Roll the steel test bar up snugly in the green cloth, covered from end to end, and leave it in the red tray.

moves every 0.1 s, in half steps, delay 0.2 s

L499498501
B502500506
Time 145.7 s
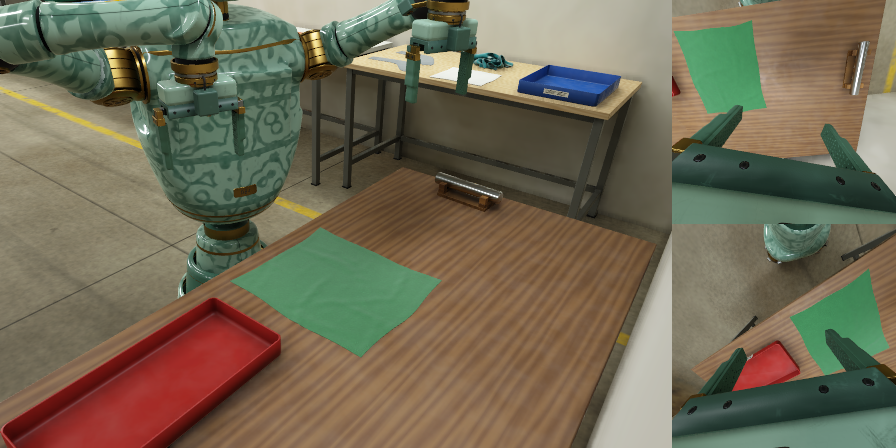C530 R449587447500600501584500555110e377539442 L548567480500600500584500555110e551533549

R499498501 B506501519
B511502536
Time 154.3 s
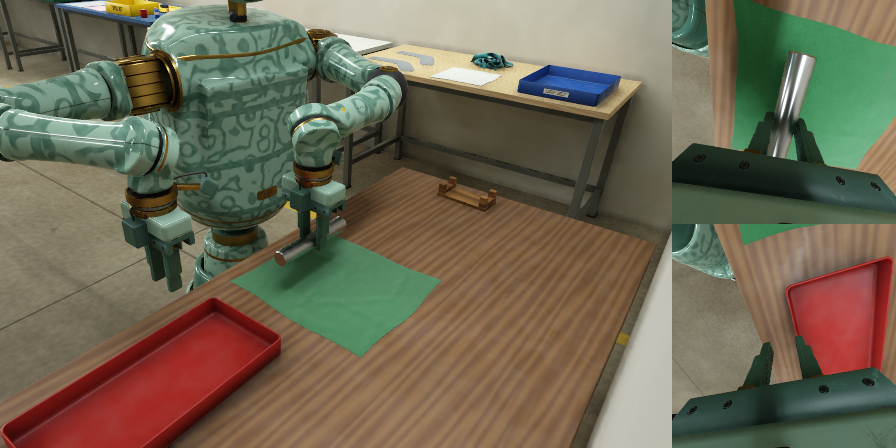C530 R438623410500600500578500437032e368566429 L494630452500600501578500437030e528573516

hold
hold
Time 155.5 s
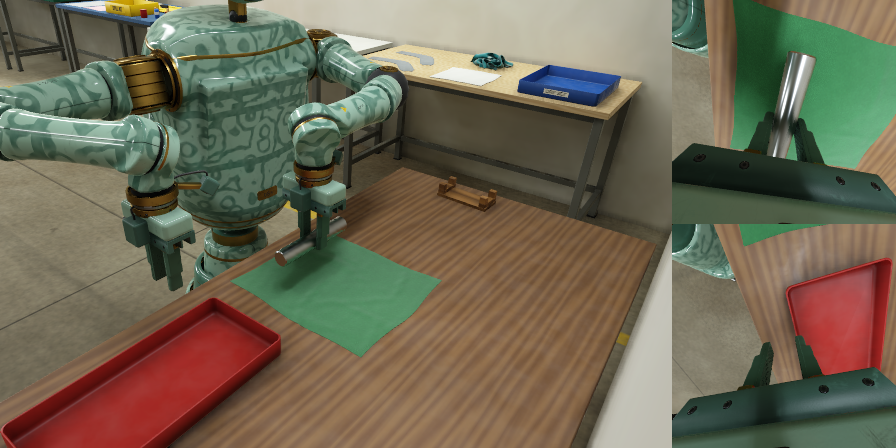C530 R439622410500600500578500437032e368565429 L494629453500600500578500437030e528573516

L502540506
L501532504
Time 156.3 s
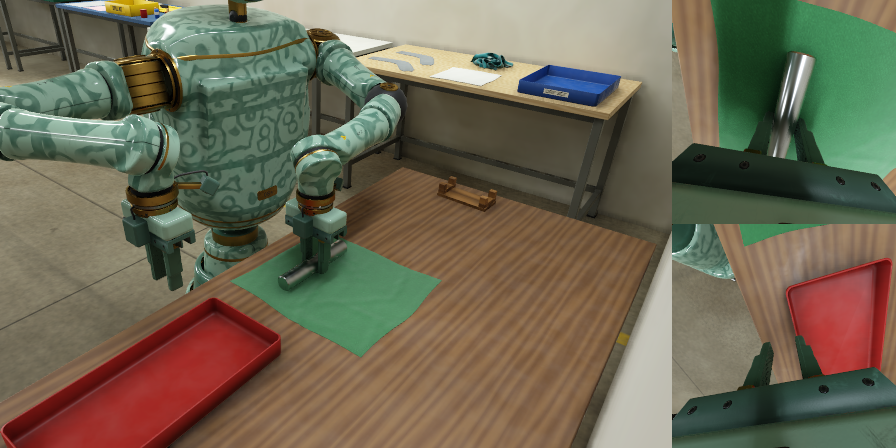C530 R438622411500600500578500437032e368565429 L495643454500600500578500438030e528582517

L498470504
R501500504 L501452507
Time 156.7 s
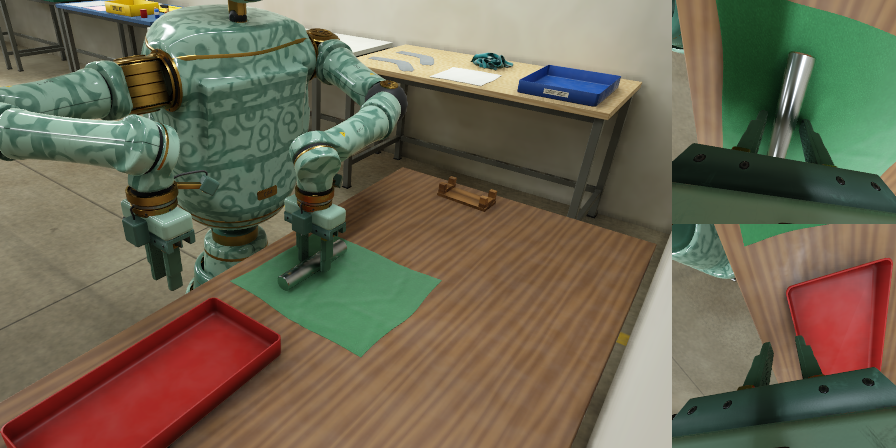C530 R438622411500600500578500437032e368565429 L494640454500600500578500437046e529580517

R536522565 L499480584
R542526575 L498500598500500500495
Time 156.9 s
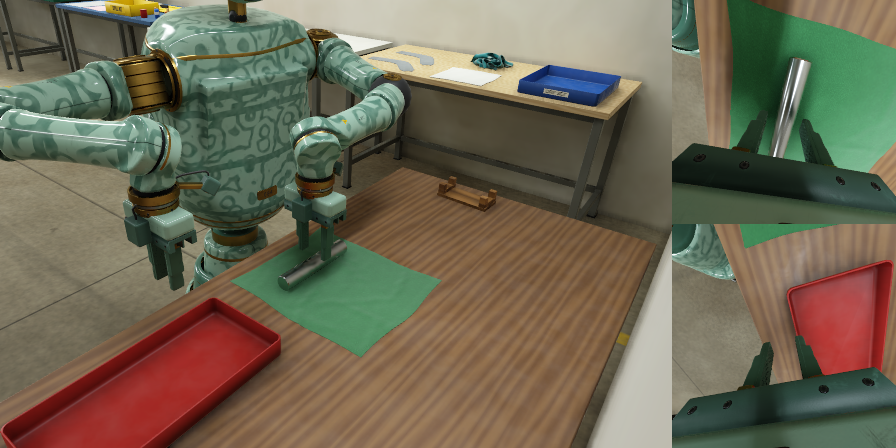C530 R439623412500600500578500437032e369566429 L494635456500600500578500437046e531576518

R545528578e542496481 L496512605
R543528579 L498518600
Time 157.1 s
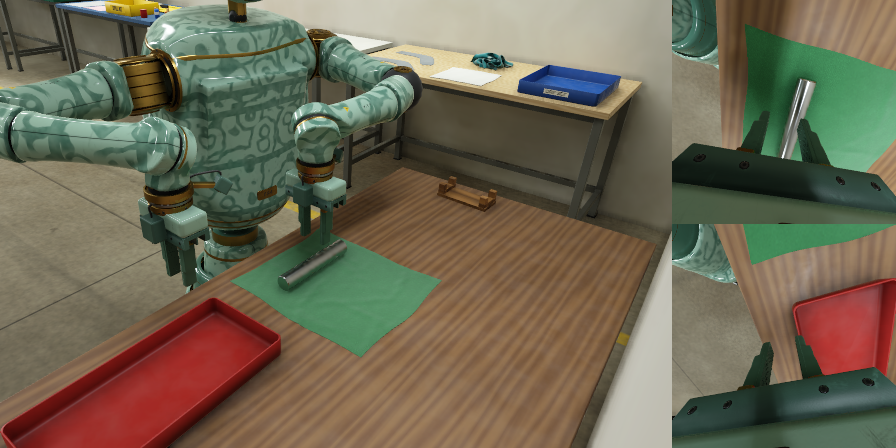C530 R443626419500600499578500437032e372566428 L494632465500600499578499437040e538574523

R545528581 L496518586
R543528579 L497516569
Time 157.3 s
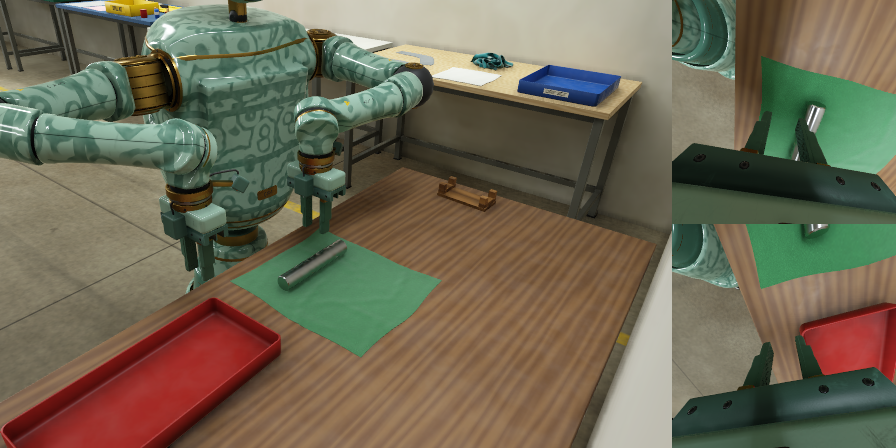C530 R448629427500600499578500437032e376566425 L494633476501600498578499437035e544573528

R536524565501498499500 L498508540
R527518548 L499504514503500500497
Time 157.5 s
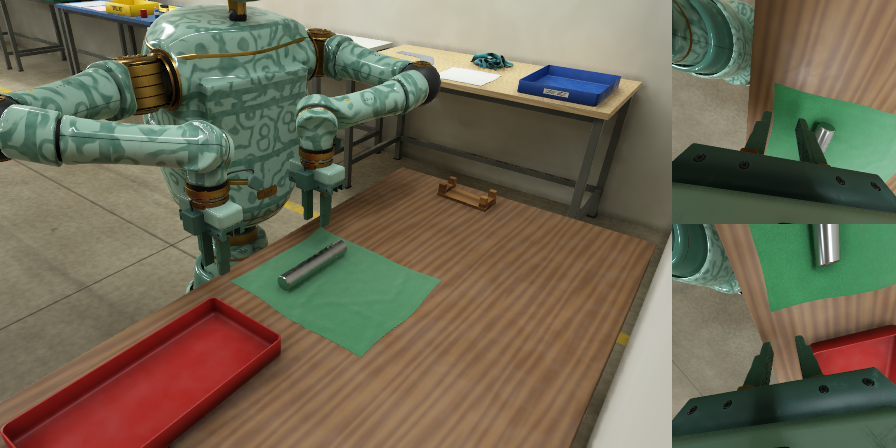C530 R453632436500600499578500437032e383566423 L494635485500600498578499437035e548574532

R517510528
R508504515
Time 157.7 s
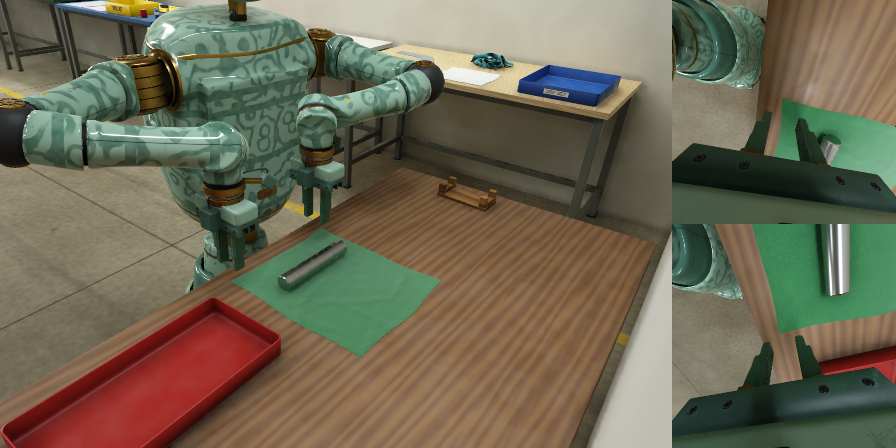C530 R457635443500600500578500437032e389567421 L494636490500600499578499438035e550574535

R502500506500500500500
hold
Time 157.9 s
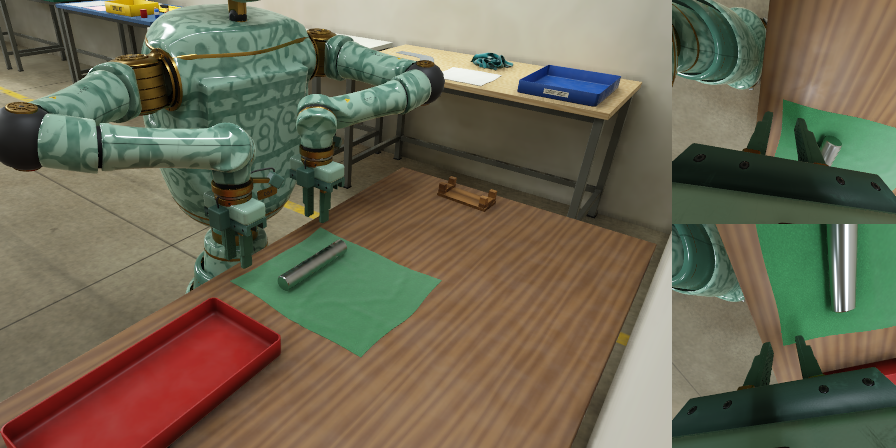C530 R459636446500600500578500438032e393568421 L494636490500600500578499437032e550574534

hold
hold
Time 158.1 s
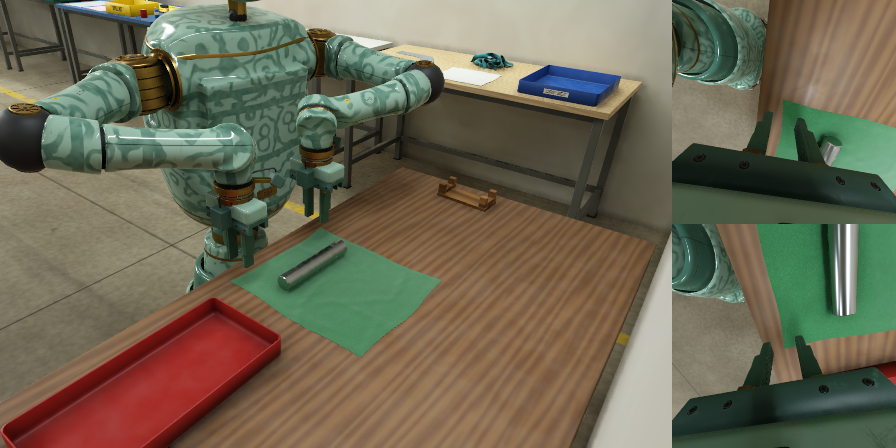C530 R459636447500600500578500438032e394568421 L494636490500600500578500437032e550574534

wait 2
R496516498 L500516500e500522500
R492530497 L500532497
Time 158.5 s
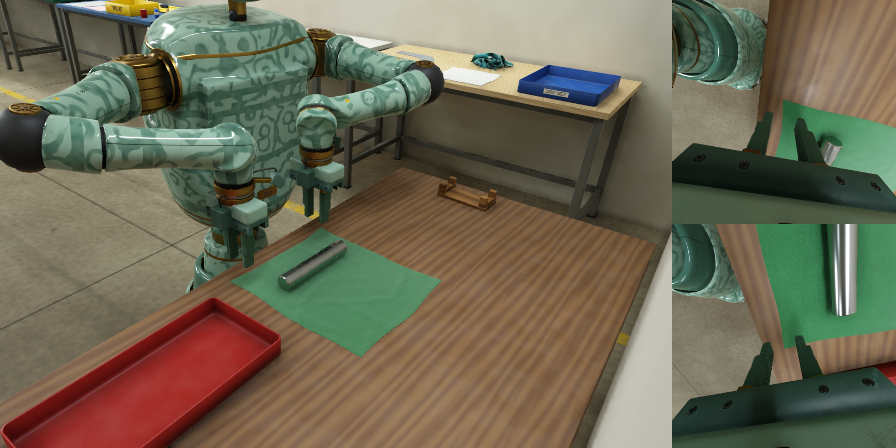C530 R460636447500600500578500438032e394568421 L494636490500600500578500437032e550574534

R492532497 L502536496
R495526497e501504501 L500530497
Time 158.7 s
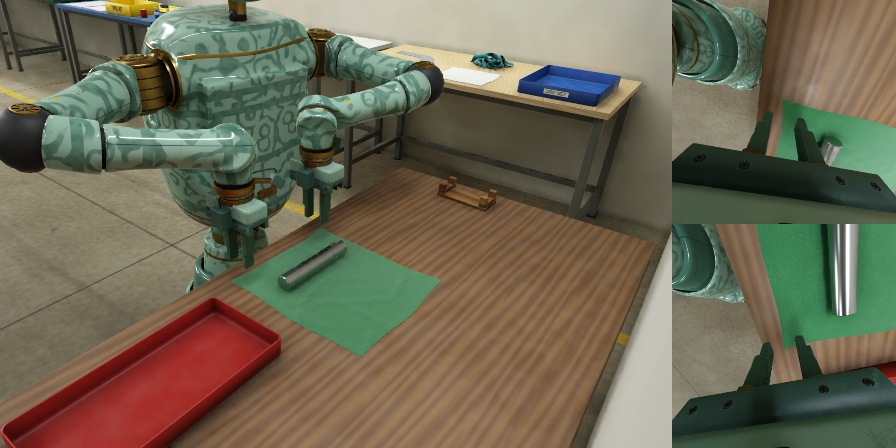C530 R459638447500600500578500438032e393569421 L494638490500600500578500437032e550576534

R497522500 L499526499
R499518501 L500520500
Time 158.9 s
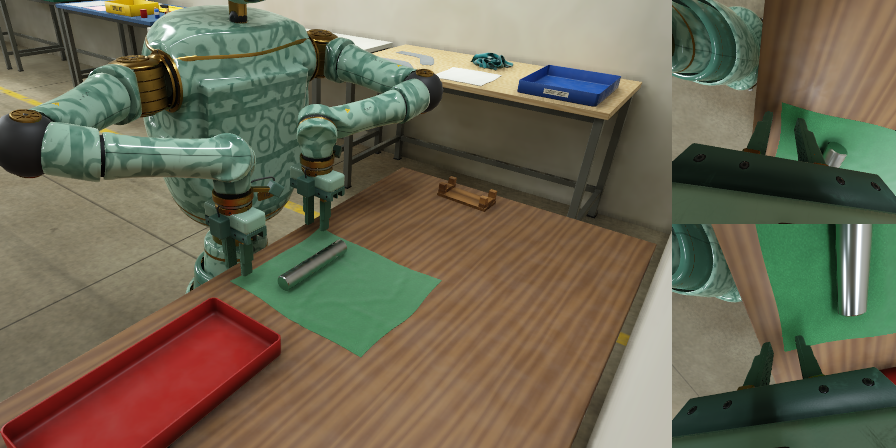C530 R458641446500600500578500438032e393571421 L494642489500600500578500437032e549579534

L501512501
R500504500 L500514503501500501500
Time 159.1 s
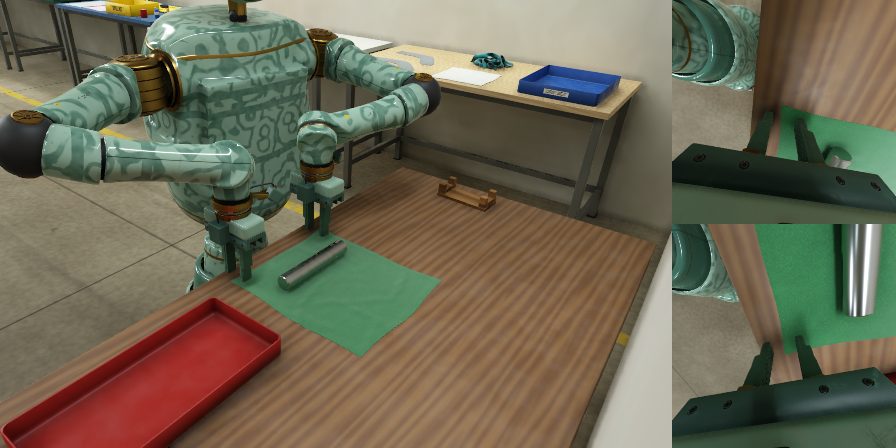C530 R458644446500600500578500438032e393571421 L494645489500600500578500437031e549581534

hold
hold
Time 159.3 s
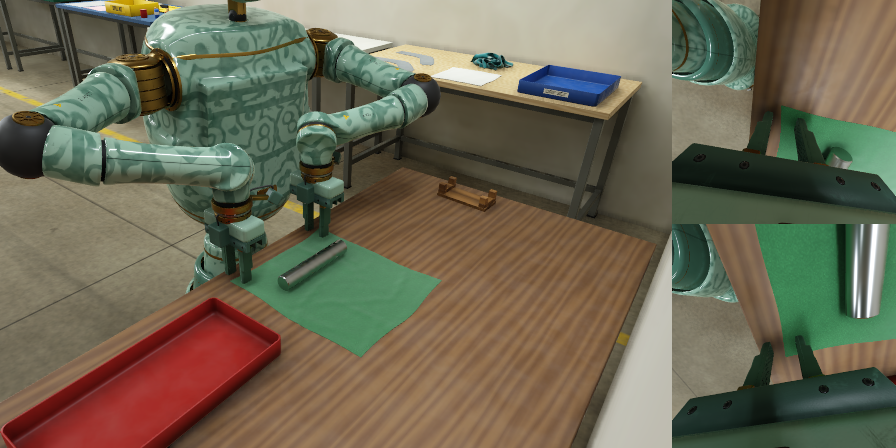C530 R458645447500600500578500438032e393571421 L494645489501600499578499437031e549581534

R503504497 L504508499
R506504495501500501491 L507504496501500501491
R509504492 L509504495501500501500
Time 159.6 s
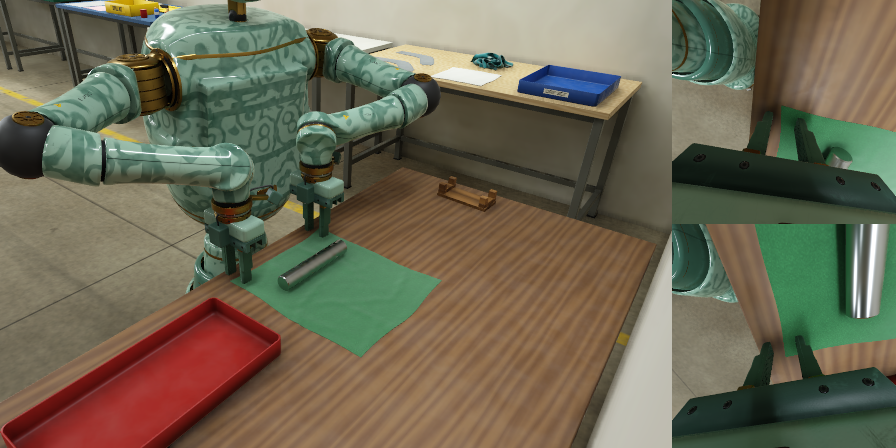C530 R458645446500600500578499438032e393571421 L494645489501600499578499438032e549581534

R507502493500500500490 L509504495501500501484
R507502493 L510502494
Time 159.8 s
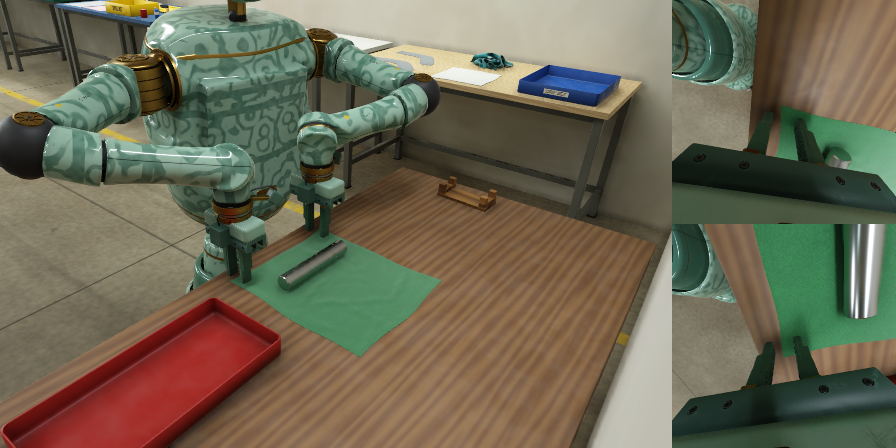C530 R459645446500600500578500438023e394571421 L494645489501600499578499438029e549581535

R507502493500500500494 L509502495500500500493
R506502495501500501494 L507502496500500500493
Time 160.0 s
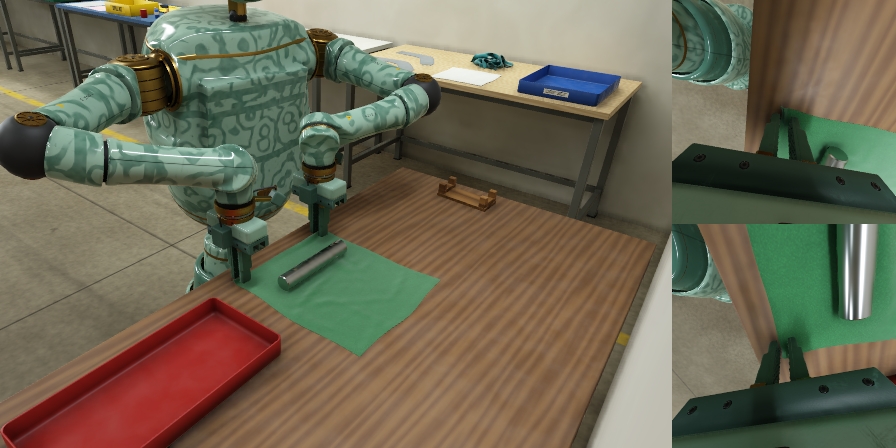C530 R460645445500600500578500438013e394571421 L495645488500600500578500437013e549581535

R503502497500500500495 L506502498500500500495
R503502497500500500500
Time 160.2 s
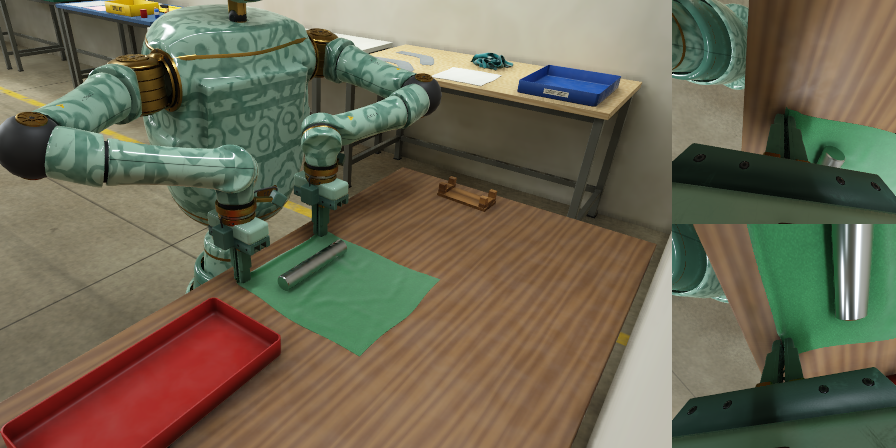C530 R460645445500600500578499438004e395571420 L496645487500600500578500437003e549581535

hold
hold
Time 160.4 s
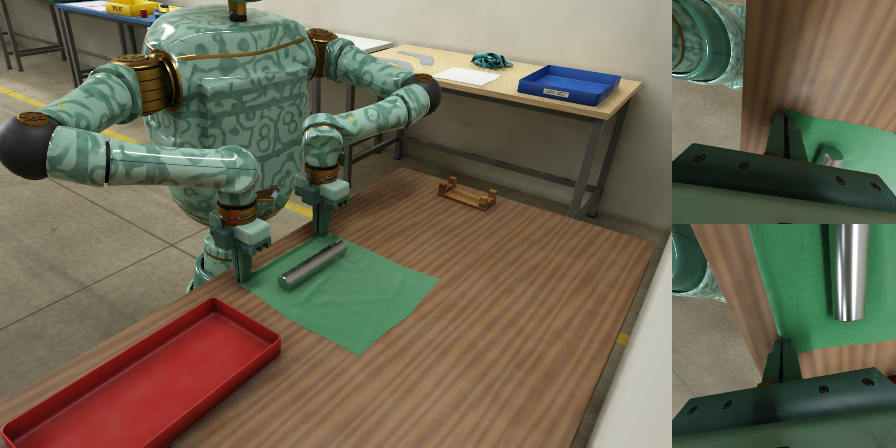C530 R461645444500600500578500438002e395571420 L496645487500600500578500437002e549581535

hold
hold
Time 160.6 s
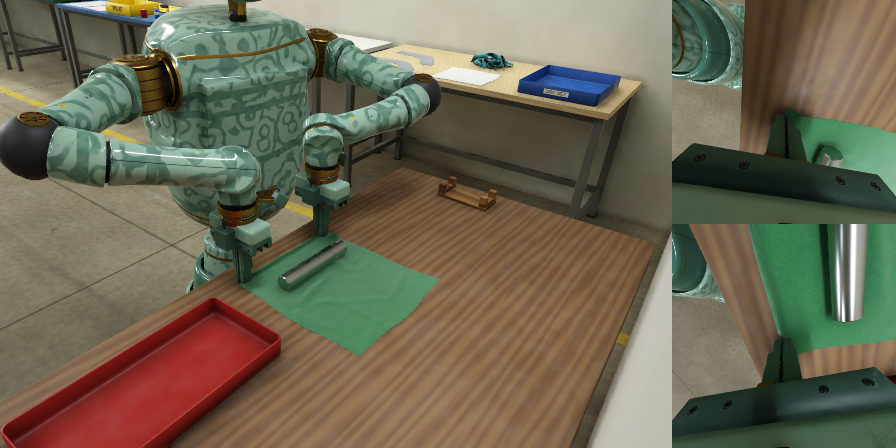C530 R461645444500600500578500438002e395571420 L497645487500600500578500437002e549581535

hold
R506480495 L509480495
R513458488 L516458488
R522448483501500504500 L522448483503500503500
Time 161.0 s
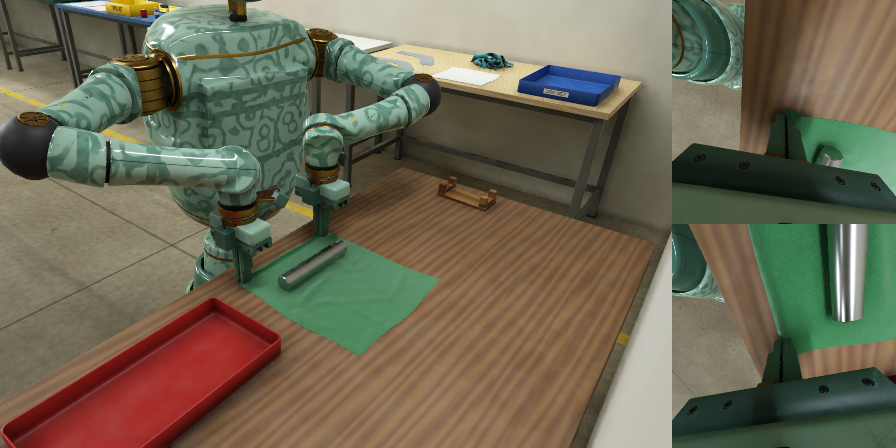C530 R461645444500600500578500438002e395571420 L497645487500600500578500437002e550581535

R525450480504500507500 L525450480505500506500
R531456475505500509500 L533458476508500509500
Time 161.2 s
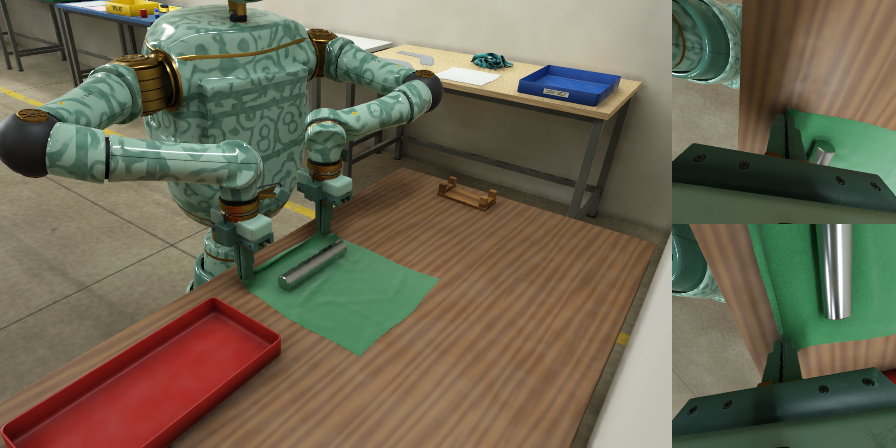C530 R463640443500600500578500438002e396569420 L498640485500600499578500437002e550578535

R536464471509500510500 L537464472509500510500
R540478470511500512500 L539478468511500512500
